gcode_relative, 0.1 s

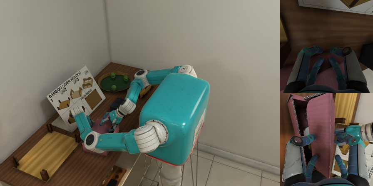R 420 47 151, 62 22 -75, 70 -59 40, 70, tips 0 -41 123, 42 0 123, 0 42 123, -42 0 123. L 573 48 65, 8 -37 -93, 71 -63 31, 26, tips 0 20 123, 20 0 123, 0 -20 123, -19 0 123. Base. Camera -299 986 1261, 37 -71 -60, -89 -45 -2

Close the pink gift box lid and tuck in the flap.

T1 G91 G1 X1.8 Y0.6 Z-3.8 A-0.4 B2.7 C-0.3 S69.7
T2 G91 G1 X0.0 Y0.0 Z0.0 A0.0 B0.0 C0.0 S26.5
